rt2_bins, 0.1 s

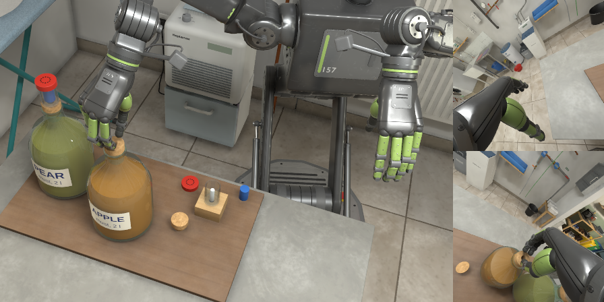R 446 -520 284, 0 -1 -100, 86 -51 1, 15, tips 15 33 124, 24 62 125, 6 63 125, -10 40 65, -21 39 59. L 484 -38 326, 0 0 -100, -100 0 0, 96, tips 15 12 123, 21 -106 124, 4 -106 125, -13 -107 122, -28 -104 102. Camera 1135 -353 1033, -66 5 -75, -1 100 7

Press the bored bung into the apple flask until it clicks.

0 128 128 128 128 128 128 226 128 130 127 128 128 128 128 128 127 128 128 128 128 128 128 128 128 128 128 128 128 0 128 128 128 128 128 128 128 128 128 128 128 128 128 128 128
